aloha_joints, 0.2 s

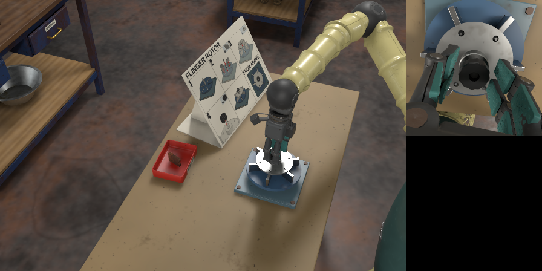R joints 125 46 76 124 -64 -87 -98, 554 -123 946, 0 0 -100, -14 -99 0, 49. Torso joints 430. Base. Camera 362 902 2030, 28 -66 -70, -93 -37 -2
[2.180, 0.810, 1.319, 2.168, -1.115, -1.517, -1.709, 0.44, 0.430, 0.000, 0.000, 0.000]

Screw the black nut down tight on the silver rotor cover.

[2.130, 0.816, 1.376, 2.169, -1.136, -1.549, -2.162, 0.44, 0.430, 0.000, 0.000, 0.000]
